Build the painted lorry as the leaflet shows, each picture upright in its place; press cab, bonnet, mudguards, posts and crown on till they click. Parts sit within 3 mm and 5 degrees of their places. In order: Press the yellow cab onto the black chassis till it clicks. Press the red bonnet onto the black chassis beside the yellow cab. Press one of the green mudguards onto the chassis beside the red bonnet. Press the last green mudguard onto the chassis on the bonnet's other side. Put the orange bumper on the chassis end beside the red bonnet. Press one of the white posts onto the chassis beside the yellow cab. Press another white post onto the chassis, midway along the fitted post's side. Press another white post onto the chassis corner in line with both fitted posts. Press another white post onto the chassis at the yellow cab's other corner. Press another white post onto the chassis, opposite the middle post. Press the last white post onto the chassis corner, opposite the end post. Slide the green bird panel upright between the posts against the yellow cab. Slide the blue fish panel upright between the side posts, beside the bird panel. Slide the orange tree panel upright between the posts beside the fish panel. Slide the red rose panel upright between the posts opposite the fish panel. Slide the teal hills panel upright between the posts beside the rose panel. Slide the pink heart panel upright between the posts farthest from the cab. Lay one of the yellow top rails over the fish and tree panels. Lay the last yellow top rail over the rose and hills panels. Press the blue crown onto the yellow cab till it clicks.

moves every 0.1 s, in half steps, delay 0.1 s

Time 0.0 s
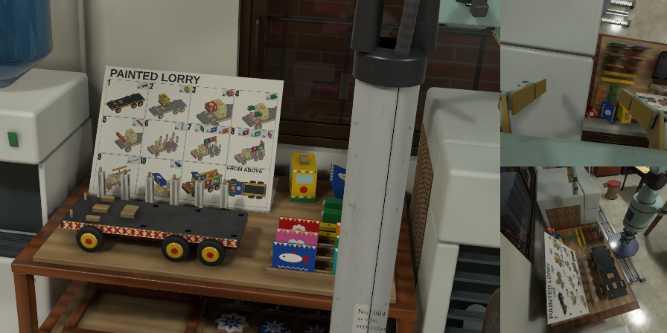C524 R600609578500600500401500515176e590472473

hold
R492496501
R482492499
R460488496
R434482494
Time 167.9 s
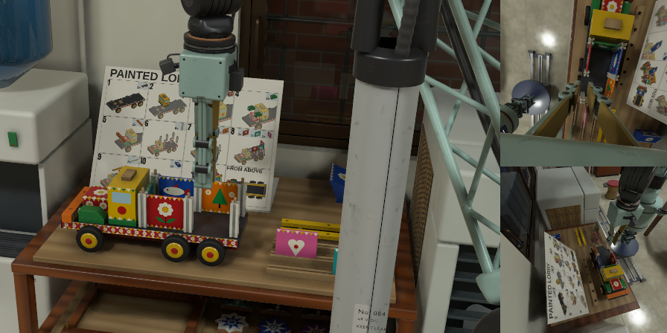C524 R487640558499600501515500599020e535483477

R603516477
R603518477
R603522478
R605522478
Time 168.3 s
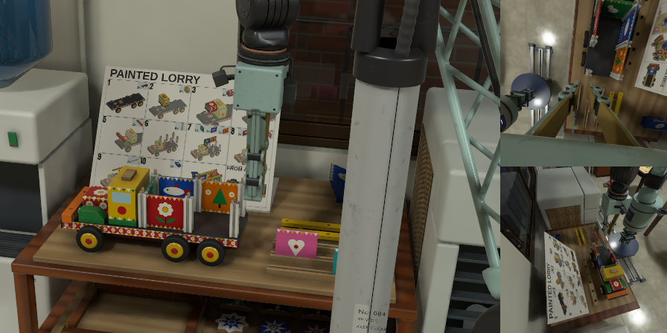C524 R510644553498600501515500599020e546477474

R603524478
R601526477
R603526477
R601524477
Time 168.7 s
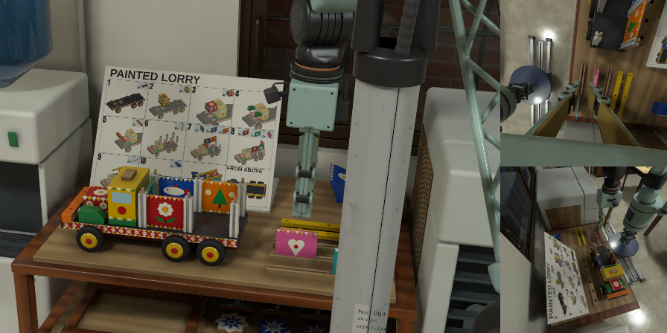C524 R535650547498600500515500599020e560475474

R594524478
R573528483
R548534491
R523532495
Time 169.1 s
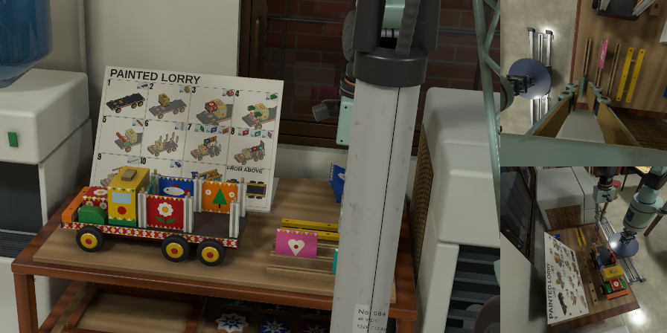C524 R554655543498600500516500599020e568475476

R508522499
R502512498
hold
hold
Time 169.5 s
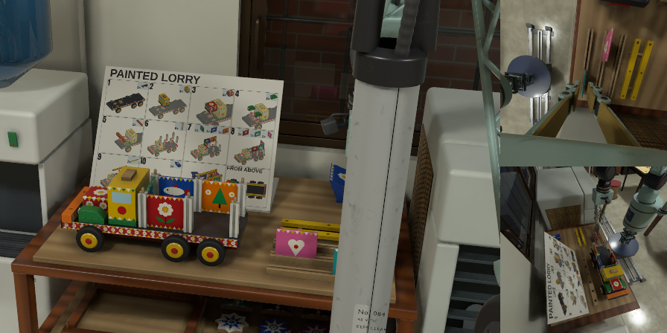C524 R556660542499600500515500599020e567476479

hold
hold
R500510500
R500520500
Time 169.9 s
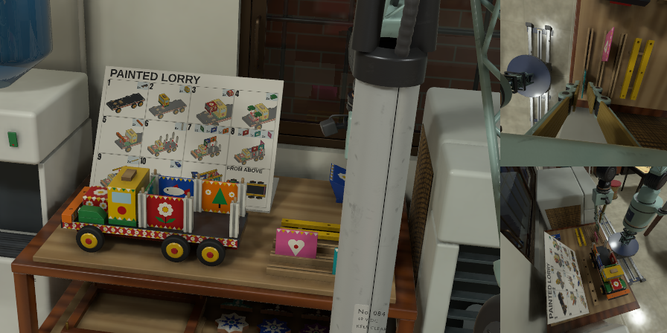C524 R556660542500600500515500599020e567476479

R500532500
R500536500
R500530500
R500520500
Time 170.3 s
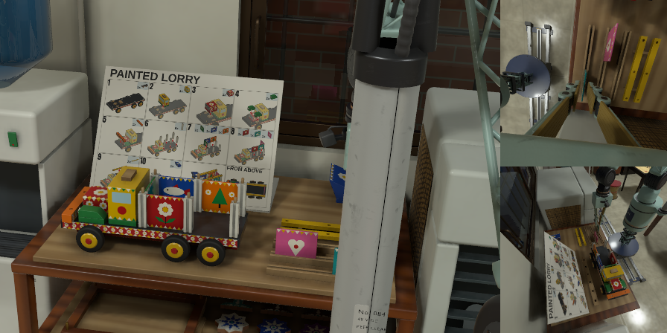C524 R556666542500600500515500599020e566480484

hold
R500502502
hold
R500500500500500498480
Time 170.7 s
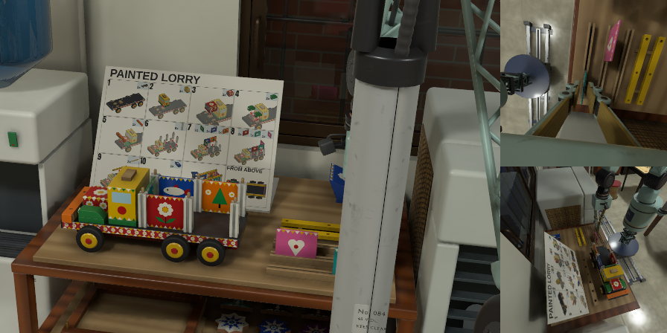C524 R556669542500600500515500599020e566481486

hold
R500500500
hold
hold
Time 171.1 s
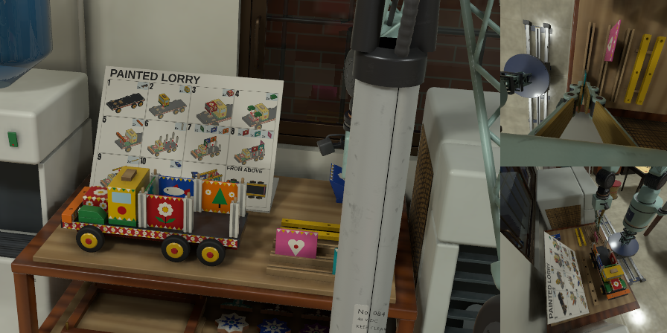C524 R556669542500600500516500599003e565481486

hold
R500494500
R500482500
R498462500
